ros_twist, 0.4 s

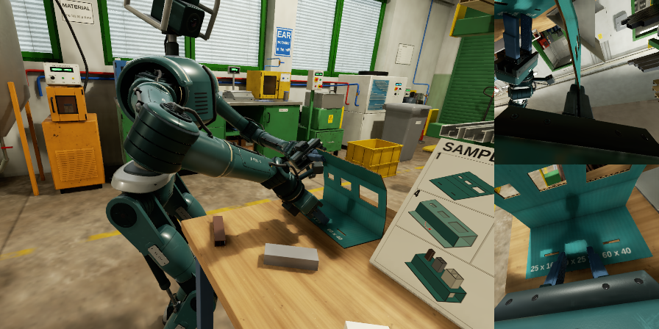R 485 -232 18, 66 33 -68, 44 -90 -1, 38. L 504 -119 151, 29 -94 20, 71 35 61, 2. Base. Camera 307 -878 371, -3 95 -32, 100 5 4

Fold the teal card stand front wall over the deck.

right_twist: {linear: {x: 0.000, y: 0.000, z: 0.000}, angular: {x: 0.00, y: 0.00, z: 0.00}}
right_gripper: {position: 0.038}
left_twist: {linear: {x: -0.038, y: -0.018, z: -0.023}, angular: {x: 0.32, y: -0.65, z: 0.00}}
left_gripper: {position: 0.000}
cmd_vel: {linear: {x: 0.000, y: 0.000}, angular: {z: 0.000}}
